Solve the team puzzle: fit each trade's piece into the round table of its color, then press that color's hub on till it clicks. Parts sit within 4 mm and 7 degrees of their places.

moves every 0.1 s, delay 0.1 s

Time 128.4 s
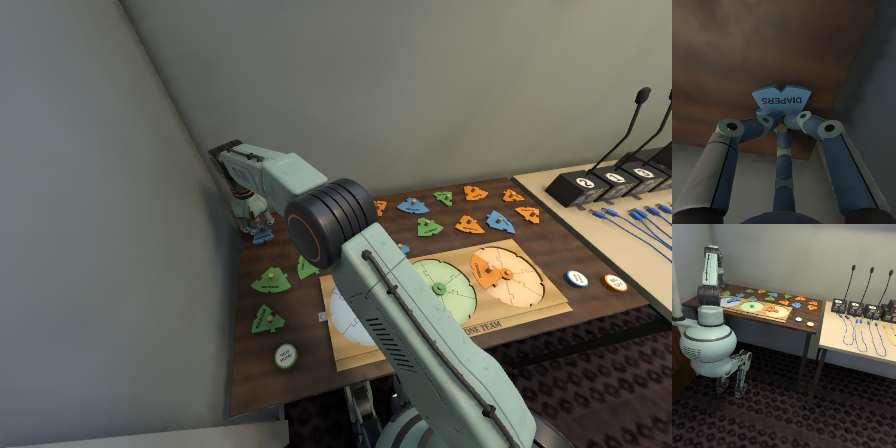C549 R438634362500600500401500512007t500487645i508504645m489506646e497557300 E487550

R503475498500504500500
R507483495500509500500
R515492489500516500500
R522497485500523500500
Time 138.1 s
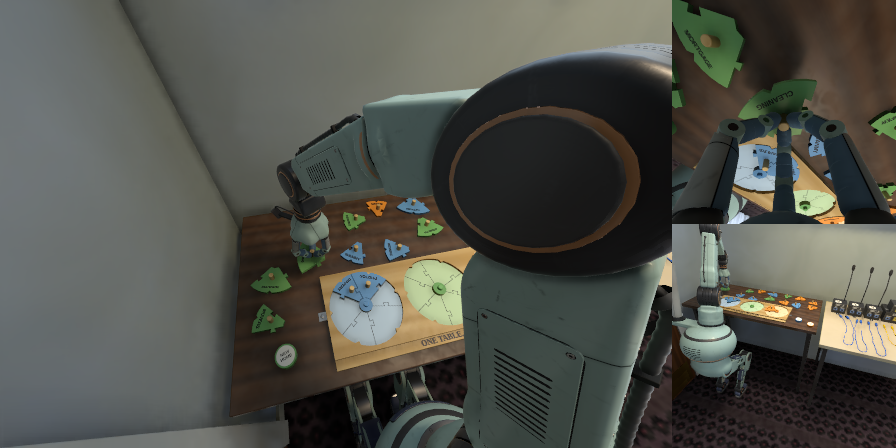C549 R484625333500600500579500561007t500487646i510506646m491505646e531516276 E487550

R540499488500473500500
R542500487500471500500
R543500486500470500500
R542500487500470499500
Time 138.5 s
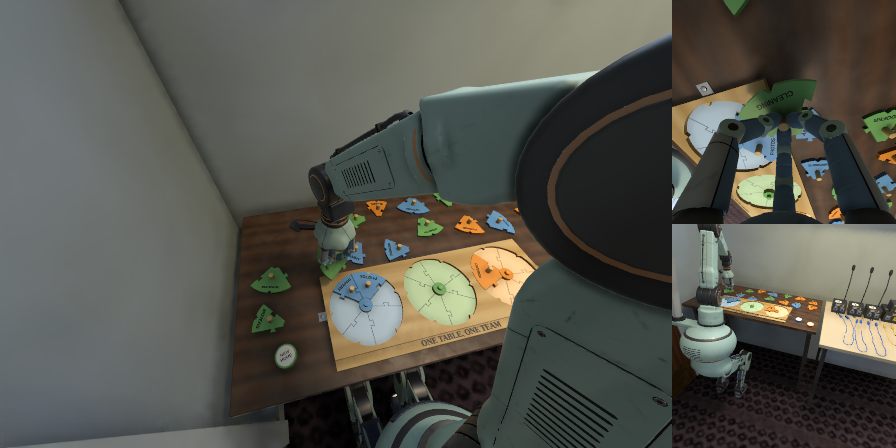C549 R500624328499600500551500586007t500487646i510506646m491505646e539511269 E487550

R542500487500470499500
R543500486500469499500
R543500486500469499500
R543499487500470499500
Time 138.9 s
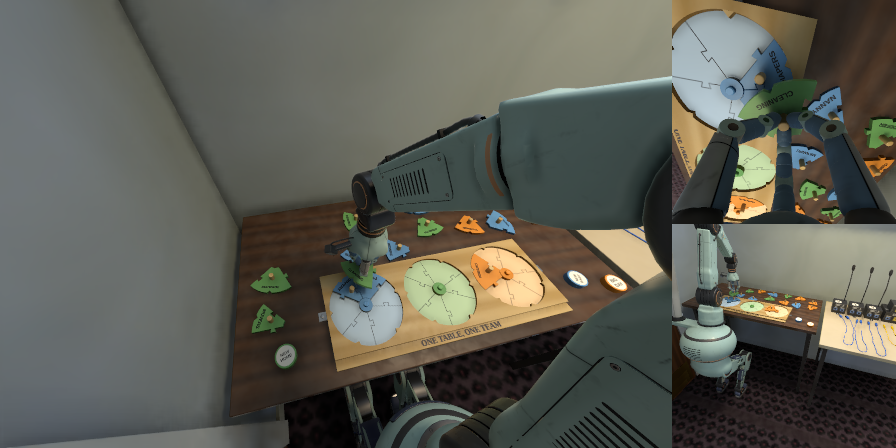C549 R519625322499600501508500600007t500487646i510506646m491505646e545508259 E487550

R543499487500470499500
R542500487500470499500
R542500487500470499500
R543500487500470498500
